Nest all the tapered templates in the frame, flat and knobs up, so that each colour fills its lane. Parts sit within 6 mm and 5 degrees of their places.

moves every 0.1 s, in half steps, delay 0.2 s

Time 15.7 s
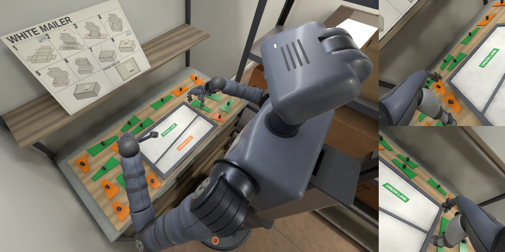C556 R517685413499600500431500573060t515508624i524581625m506583625r490540566l479539560e609666404 L439680339500600500553500415096t515512623i523394624m506394625r490460566l479461560e470670250

R597542498499572498500t500510500i500495500m500495500
R598542500500572500500t500503500m500496500
R592544499501568497500t500503500
R582546497501562497500i500498500m500497500r500500499l500500499
R557548498501544497500i499500500m500499500l501500500e528506458
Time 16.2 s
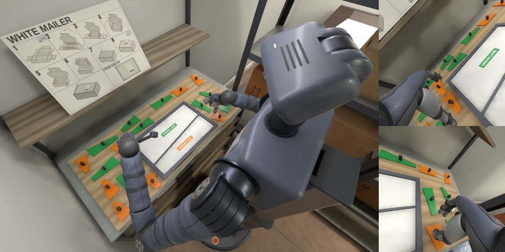C556 R543696413499600500491500600038t515520624i524572625m506573625r490540566l479539560e624671388 L439680339500600500553500415096t515512623i523394624m506394625r490460566l479461560e470670250

R532550499501524497500i500501500
R514538501499510498500i500501500m500501500
R504524500
R500510500500500500500
hold
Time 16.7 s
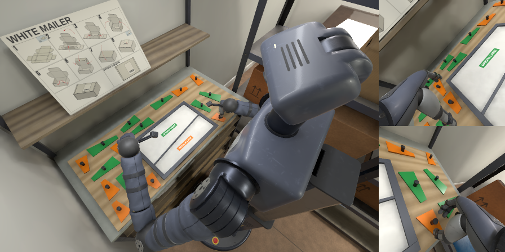C556 R552706412500600500514500599037t515521624i524573625m506572625r490540566l479539560e628671380 L439680339500600500553500415096t515512623i523394624m506394625r490460566l479461560e470670250

hold
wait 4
R498512501t500505500i500495500m500495500
R497524502
R498528501t500505500i500495500m500495500
R500524500t500505500i500495500m500495500
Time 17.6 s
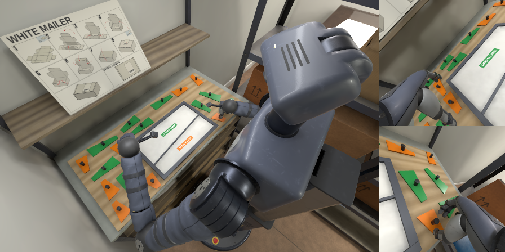C556 R552708413500600500514500599032t515523624i524570625m506570625r490540566l479539560e628672379 L439680339500600500553500415096t515512623i523394624m506394625r490460566l479461560e470670250

R500516500t500504500i500495500m500495500
R500510500t500504500i500495500m500495500
Rt500504500i500495500m500495500
Rt500504500i500495500m500495500
Rt500505500i500495500m500495500
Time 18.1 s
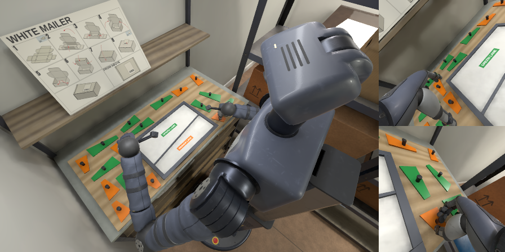C556 R552713413500600500514500599017t515530625i524562626m506562626r490540566l479539560e629672378 L439680339500600500553500415096t515512623i523394624m506394625r490460566l479461560e470670250

Rt500505500i500496500
Rt500502499i500498499m500499499
R500498500t500506497i499497498m500497498r500500499l500500499
R500486500t501511496i499495498m500495497r500500497l500500497
R500468500t501512496i499494498
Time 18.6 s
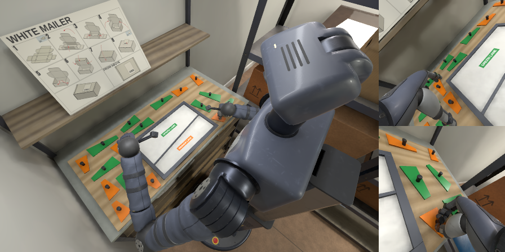C556 R552713413500600500514500599009t515534625i524558626m506557625r490540566l479539560e629672378 L439680339500600500553500415096t515512623i523394624m506394625r490460566l479461560e470670250

R499448498r500500497l501500497e494496517
R494438494500496500500i498493498m500495498r500500497l501501498e488498523
R474452476500484500500l501501498e478506518
R450474451500470500500r500500497l500500498e468514512
R423488425500452500500e455518511
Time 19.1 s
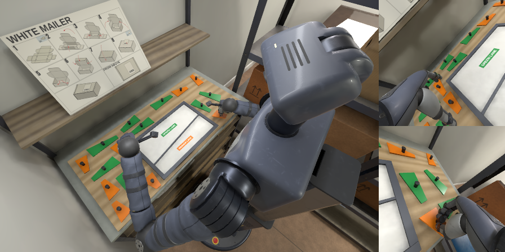C556 R550702412500600500511500599007t515535624i524558625m506557625r490540561l479540555e626672382 L439680339500600500553500415096t515512623i523394624m506394625r490460566l479461560e470670250

R405496407500438500500t501508498i499495498m500497499r500501497l500500498e443522510
R400500403500432500500l500501498e438522509
R403500404498430501500t502510497i499494498m500496498r500501498e437520507
R408500408498430501500t502512497i499493498m499495498r500501498l500501498e438514509
R411502413498430501500t502512496i499493497e437510512
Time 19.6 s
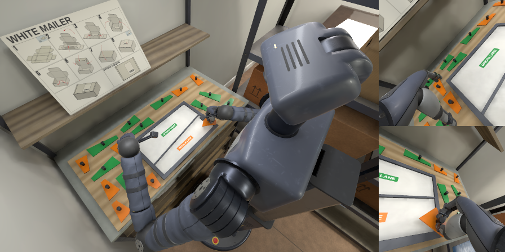C556 R530699392500600501466500594007t515535624i523558625m506557625r490540558l479540553e614677384 L439680339500600500553500415096t515512623i523394624m506394625r490460566l479461560e470670250

R416500417498430501500i499492497r499501499l500501499e437506515
R421500422498430501500r499502500e437502519
R425500426498430501500
R429500431498428501500
R434500437498428501500
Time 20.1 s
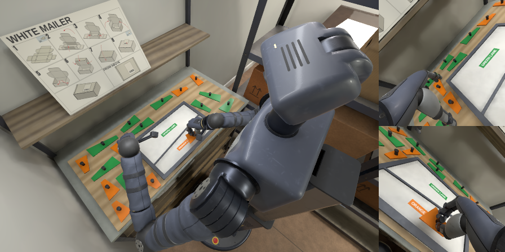C556 R504699367500600501412500548006t515536624i524558625m505556625r490542556l478542551e592679389 L439680339500600500553500415096t515512623i523394624m506394625r490460566l479461560e470670250

R439500441498430501500
R444500445496430500500
R449500449496430500500
R453500456498430501500
R458500460498430501500
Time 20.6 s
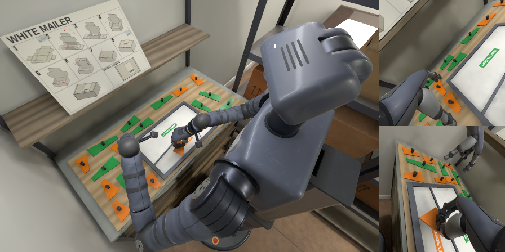C556 R489700352501600501401501489006t515536624i524558625m505556625r490543556l478542551e578676395 L439680339500600500553500415096t515512623i523394624m506394625r490460566l479461560e470670250

R462498464497430499500
R465498469497430499500
R470500474497430502500
R478500478498432501500
R484504484497434499500
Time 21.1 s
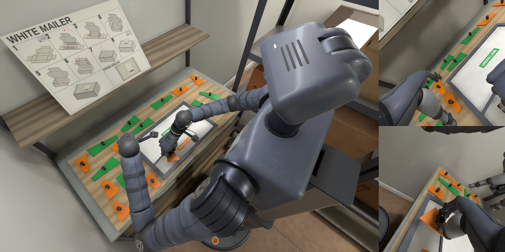C556 R477700340500600501434501425006t515536624i524558625m505556625r490543556l478542551e555665400 L439680339500600500553500415096t515512623i523394624m506394625r490460566l479461560e470670250

R486512488497440499500
R491522493498456501500
R498528497500472500500
R499524498500488500500
R500516500
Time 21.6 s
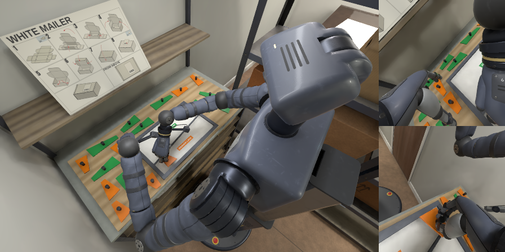C556 R473703337500600500480500402005t516536623i524557625m505556625r490543556l478542551e544660397 L439680339500600500553500415096t515512623i523394624m506394625r490460566l479461560e470670250

hold
R500502500
hold
hold
R499504503496504500500
R499508503492508502500
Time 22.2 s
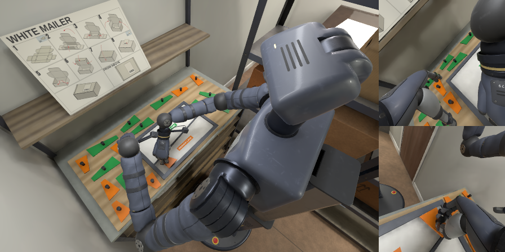C556 R473706337500600500483500401005t516537623i524557625m505556625r490543556l478542551e544661396 L439680339500600500553500415096t515512623i523394624m506394625r490460566l479461560e470670250

R499514503494506501500
R501518502496502500500t500510497i497492497r500500499
R498514497
R493510492
R487506482
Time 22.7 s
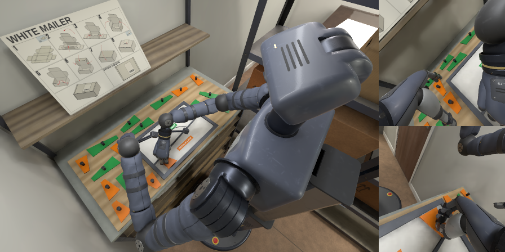C556 R473710337499600495479495402006t516536624i524558625m505556625r490543556l478542551e546663395 L439680339500600500553500415096t515512623i523394624m506394625r490460566l479461560e470670250

R480502475
R479500473
R482500478
R490502487
hold
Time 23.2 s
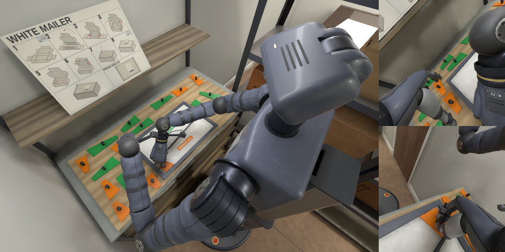C556 R468711331500600495480495402006t516536624i523558625m505556625r490543556l478542551e541663390 L439680339500600500553500415096t515512623i523394624m506394625r490460566l479461560e470670250

R500502500
hold
Rt499508497m501497498
Rt499510497m501496498
Rt499508498i499494498m500497499 L499500498t500496501i500507501m500504500
Rt500503499i500498499m500499499 L492502495500496500500t500488501i500515501m500512500
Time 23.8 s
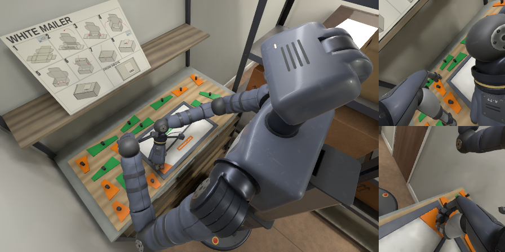C556 R467711330499600495479495402006t516536624i523558625m506556625r490543556l478542551e541663390 L439680339500600500553500415096t515512623i523394624m506394625r490460566l479461560e470670250

R500500500t500499500i500501500m500501500 L483504487500490500500i501514501m500512500
Rt500498500i500502500m500502500 L459514471500476500500t500487500i501511500m500512500
R500496500t500497500i499503500m500503500 L435522453500464500500t500488500i500511500m500512500
R500486500t500496500i499504500m500505500 L420534440500456500500t500487500i500511500m500512500
R500474500t500488500i500512500m500515500r500498504l500498504 L413542436500450500500t500487500i500511500m500512500
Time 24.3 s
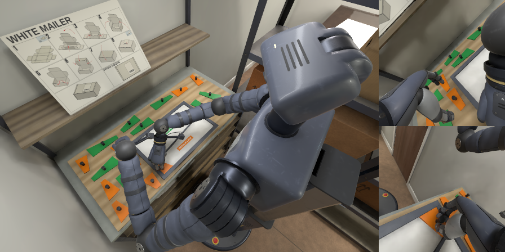C556 R467711330499600495479495402011t516533624i524560625m505558625r490543556l478542551e541663390 L430683333500600500567500425068t515495624i524414626m506411625r490460566l479461560e471670247

R500458500m500513500r500499504l500499503 L412544434500448500500t500489500i500506500m500512500
R498448497499502498500t499492500m501509501r500498507l501498506 L411544437501450502500t500491500i500506500m500505500
R491460482499512498500l501500503 L418538440499452503500t500498500i500504500m500505500
R483476464502522499500r500500504l500500503 L427526448498458501500t500498500
R474490448504532500500r500500502l500500502 L451514464500472500500t500498499i500502499m500503499r500500499l500500499
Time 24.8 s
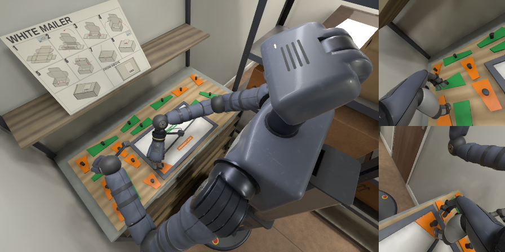C556 R466701329500600494475495403036t515522624i524572625m506573625r490540563l478540556e539660391 L406695315500600500593500464039t515480624i524426626m506425625r490460566l479461560e474671244

R469498437506540499500r500500502e474492471 L474508480501484502500t500498500i500501500m500501500l501500500
R470506434506542499500e466480478 L491504493t500497500i500502500m500502500
R472512442504538500500r500500501l501500501e465476481 L499500498t500493499i499504499m500504499r500500498l500500498
R481524460503526501500r500500501e475482485 L500498500498500501500t500501500i500499500m501500500r500500501l500501500
R489532478500514500500e486488492 Lr500500501l500500501
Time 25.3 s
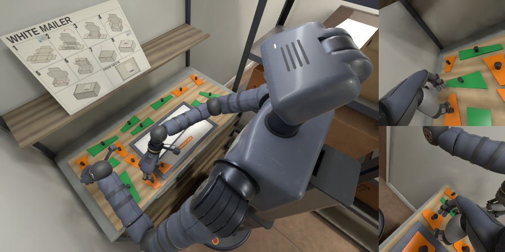C556 R458701313500600500444500417036t515521624i524572625m506573626r490540565l478540558e531657384 L399697310500600501597500478032t515476624i524430625m506429625r490460565l479461559e473671245

R496528493500508500500l500499501e493492500 Ll500500501
R499518498e495494503 L501500502m500499500
Re498496504
hold
hold
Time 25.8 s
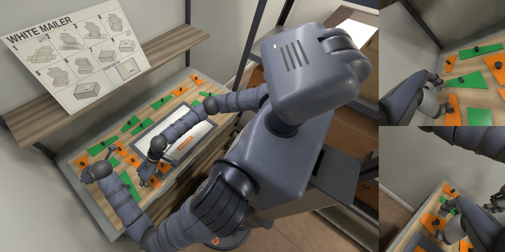C556 R457707310500600500438500422036t515521624i524572625m506573626r490540566l478539560e529655384 L399697310500600500597500478036t515479624i524428625m507428625r490460566l478461560e473671245

hold
R503512501t500504500i500495500m500494500
R503524501
R502526499500498500500t500504500i500495500m500494499
R500522500t500503500i500495500m500494499
R500516500t500503500i500495500m500495500
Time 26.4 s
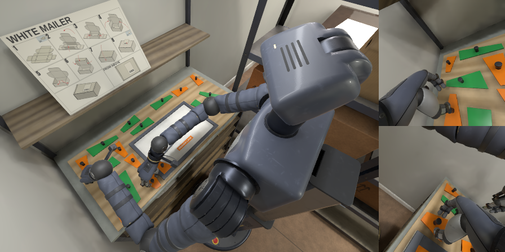C556 R457710310500600500438500421028t515525624i524568625m506567626r490540566l478539560e529656383 L399697310500600500597500478036t515479624i524428625m507428625r490460566l478461560e473671245

R502510499t500503500i500495500m500496500
Rt500503500i500495500m500496500
Rt500503500i500495500m500495500
Rt500504500i500495500
Rt500504500m500497500
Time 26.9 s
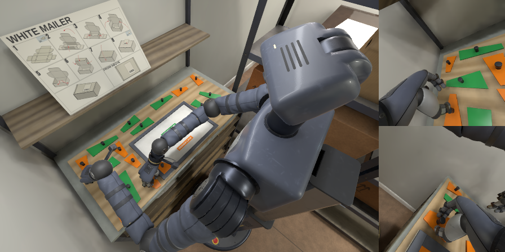C556 R457713310500600500439500421018t515528624i524561625m506561625r490540566l478539560e530657382 L399697310500600500597500478036t515479624i524428625m507428625r490460566l478461560e473671245

Rt500504500m500498500
R500498500t500501500m500499500 L501500502
R500484500t500504499i499497499m500497499r500500499l501500499 L507500508500498500500
R500468500t500505498m500496498r500500497l501500497 L516500516500494500500
R499448503e490474518 L539500537500486500500
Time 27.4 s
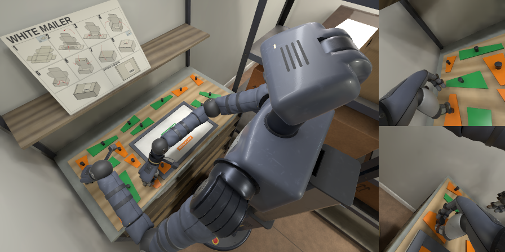C556 R457713310500600500439500421010t515532624i524556625m506558626r490540566l478539560e530657382 L399697310500600500598500478036t515479624i524428625m507428625r490460566l478461560e473671246

R504438507t500507498i500496499m499495498r500500497l501500497e487464529 L561502559500480500500
R519450528500498500500t500509498m499495498r500500497l501500497 L576506573500474500500
R537474555500496500500i499496499m499494498 L582508579500472500500
R556488586498494501500t500510497i499496498r500500497l500500498 L580510580500472500500
R570498610500492500500t500510497i499495498m500493497r500500497l500500498 L573518571499476498500
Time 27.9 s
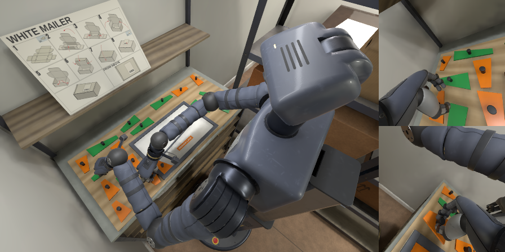C556 R460700314500600500440500420007t515533624i524554625m506557625r490540562l479539555e531651392 L413698324500600500600500495036t515479624i524428625m507428625r490460566l478461560e480678260

R576506615499492498500t501512496l500501498 L550530549499482498500
R570512605499492498500i499495498m500492496r500501498 L527538526500490500500
R550524575501494497500r500501498l500501499 L511532507
R530532543502496499500t500512496l500501499 L503520501
R513528518r500501499 L499510498
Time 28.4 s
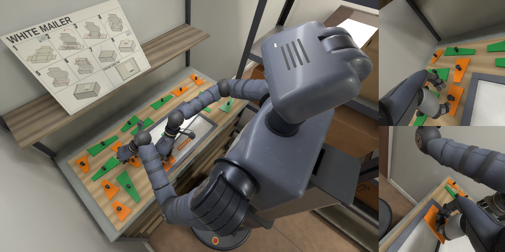C556 R478701342499600500445499417006t516534624i524554625m506556625r490540558l479540553e552650413 L428705338500600500599500512036t515479624i524428625m507428625r490460566l478461560e488681271

R503518505e504498502 L499504498500500500500
Rr499501499l500501499
hold
hold
R501506497502490503500r500502499 L500510500t500496500i500504500m500504500e490498492
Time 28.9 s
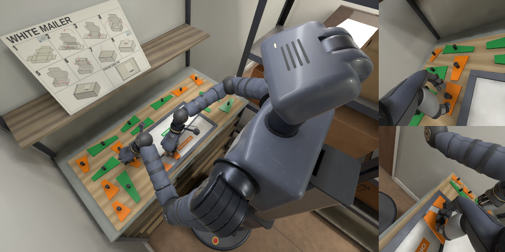C556 R481706346499600500446500416006t516534624i524554625m506556625r490542557l478541551e555650415 L428707337500600500599500512036t515479624i524428625m507428625r490460566l478461560e489681271

R500510496504482507500 L500522500t500495500i500505500e487498487
R501514497504488507500 L498526501i500505500m500504500e494500490
R501516497 L500524500t500496500i500505500m500504500
R500516496499500503500 L502516499t500497500i500505500m500504500
R496510493 L502508499t500497500i500505500m500504500
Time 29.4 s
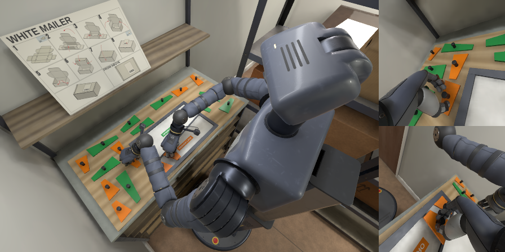C556 R481709345496600503453500412006t516534624i524554625m506556625r490543556l478542551e554651414 L427712338500600500599500512027t515474624i524433625m507432625r490460566l478461560e487681269

R488506484 Lt500497500i500505500m500505500
R479504473 Lt500496500i500505500m500504500
R478502471 L498500501i500506500m500505500
R482500478 Lt500496500m500505500
R491500489 Lt500496500
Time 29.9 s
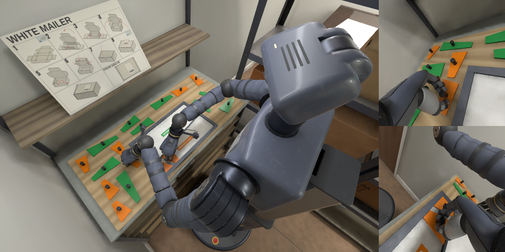C556 R477711341495600502453499412006t516534624i524554625m506556625r490543556l478542551e550653410 L427713337500600500599500512015t515469624i524440626m506439625r490460566l478461560e488681269

R498502497 Lt500496500
Lt500496499i499503499r500500499
Lt500491497i499506498m499504498r500500497l501500498
Lt501487495i498508497m499507496
Lr500500497l501499497
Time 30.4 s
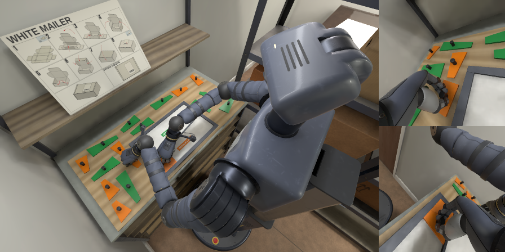C556 R475711339494600502453499412006t515534624i524554625m506556625r490543556l478542551e549653408 L427713338500600500599500512009t515467624i524444626m507442626r490460566l478461559e488681269

Rt500509497i499497499m500494497 Lt501492497i499506498m500505498r500500497
Rt500503499i500499500m500498499 Lt501492498r500500497l501500498
R500498500t500499500i500501500m500501500 Lr500500497l500500498
Rt500498500i500502500m500502500 Lt501491498r500500497l500500498
R500496500t500497500i500503500m500503500 L500498500
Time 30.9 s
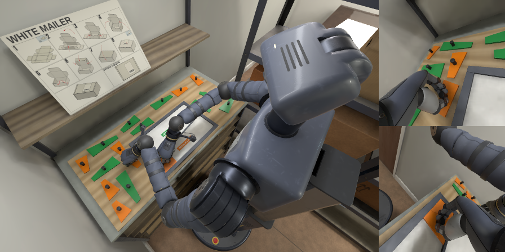C556 R475711339494600502453499412008t515533624i524554625m506557625r490543556l478542551e549653409 L427713338500600500599500512007t515466624i524445625m506443625r490460561l479460556e488681269

R500484500t500496500i500504500m500504500 L500484500r500499497l500499498
R500468500t500489500i500515500m500514500r500498504l500499504 L500466500
R500448500r500499503l500499503 L502448499
R503436505500504500500t500495501i500511501r500498507l501498506 L504440500500504500500r500499499l500499498
R514450527500516500500r500499504l500500503 L512452504500516500500
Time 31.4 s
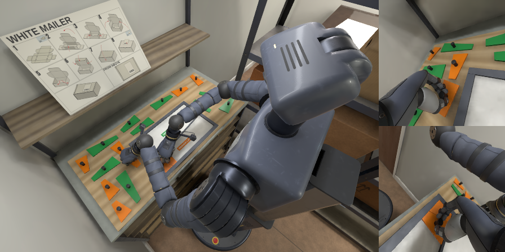C556 R475706339494600502453499412027t515524624i524565625m506567625r490542558l478541553e548651410 L427708338500600500599500512007t515466624i524445625m506443625r490459557l478459553e486681270

R526472555499532498500i500502500r500500504l500500503 L520472507499532498500
R541488585496552498500r500500502l500500502 L533488508499548498500r499499499
R552496606495566499500r500500502 L542496512500562500500e491494442
R558500617496572500500 L548500514500568500500e487490435
R558500617497574499500r500500502l501500501 L548500514500568500500t501489496m500505498r500499500e484486442
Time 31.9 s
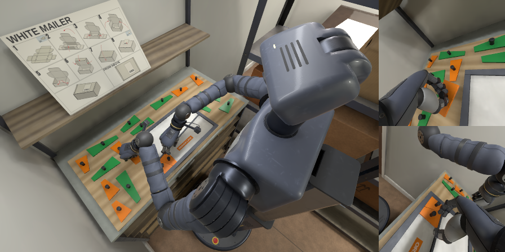C556 R482697353496600502428498430036t515522625i524572625m506572625r490541564l478540558e566649421 L433700339500600500599500483007t515466624i524445625m506443625r490458556l478458551e484680262

R556500618498574497500r500499501 L547500512500570500500t501487496i498506498m500506498
R555502619498574497500r500499501 L545500513502570499500t501486496i498507498
R557502620498576497500l500499501 L545500513502570499500m500507497
R556500618499574498500 L548500514502570499500
R552500611499568498500e565472503 L546500515502570499500t502488496
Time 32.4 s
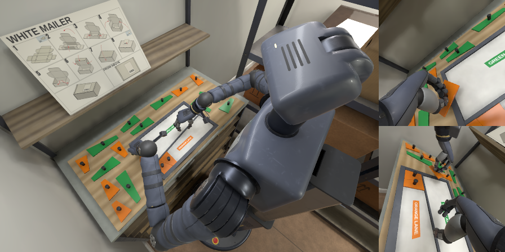C556 R498697386498600501400498494036t515522625i524572625m506572625r490540566l479540559e598646425 L446699343500600500567500426006t515465624i524445626m506443625r490457556l478458551e478675249

R546502596499560498500 L546500515502570499500t502489496m499506497
R530502566499542498500 L543500514499570498500t501490497i499506498
R516502535501524497500 L543500514499568498500m499505498
R505500513 L545500513502568499500t501489497
L545500513502570499500m500506497
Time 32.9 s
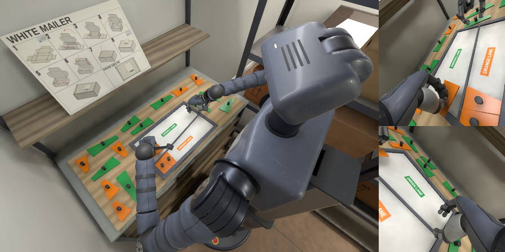C556 R511697410499600500411499545036t515522625i524572625m506572625r490540566l478539560e610641425 L459699346500600499507499400007t515466624i524445626m506443625r490457556l478458551e468668246

R500500500500500500500 L546498515500570500500
L546498515499570498500
L546500515499570498500
L544500516500570500500
R499500498 L546500515500570500500t502490497m499505498
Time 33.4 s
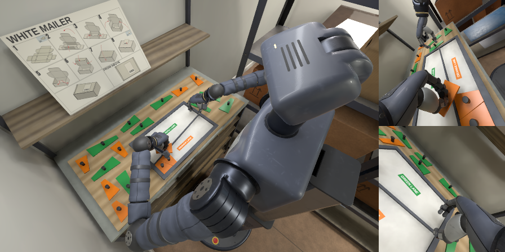C556 R511697411500600500412500547036t515522625i524572625m506572625r490540566l478539560e610641425 L472699350500600500444500417007t515466624i524446626m506443625r490457556l478458551e461664256

L545500513500568500500
L545504513500566500500
L540512513500560500500
L528522509499544498500t501493498i499504498m500503498
L516528504499526498500
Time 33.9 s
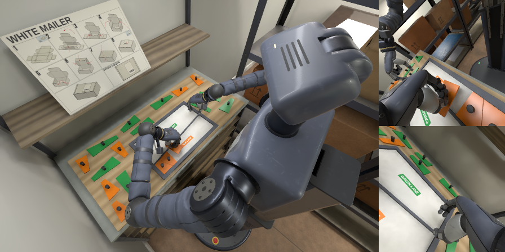C556 R511697411500600500412500547036t515522625i524572625m506572625r490540566l478539560e610641425 L484700354499600500405500468006t515466624i524446626m506443625r490457556l478458551e459662273

L508526502500512500500l500500501
L503518498t501491497i498505498
Lm500504498
L500502500l501500500
hold
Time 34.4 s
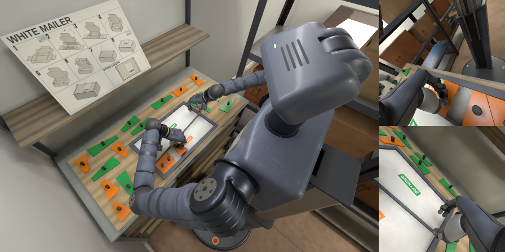C556 R511697411500600500412500547036t515522625i524572625m506572625r490540566l478539560e610641425 L488706354500600500401500485007t515466624i524445625m506443625r490457556l478458551e461663277

hold
L500504500500494496500
L500510500499490494500
L500516500498494497500
L500518500498498497500
